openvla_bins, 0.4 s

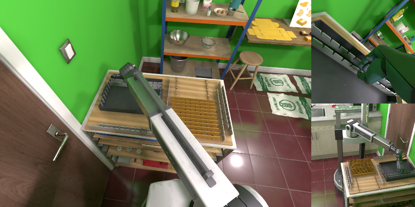R -139 -140 1008, 3 60 80, 14 -80 59, 10, tips 15 35 122, 24 60 122, 6 60 123, -8 32 77, -18 32 69. Base. Head 10 53. Camera 1669, 0 -60 -80

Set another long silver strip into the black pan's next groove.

145 117 98 128 109 104 33 128 128 128 128 128 128 128 128 128 128 128 128 128 129 129 128 128 128 128 128
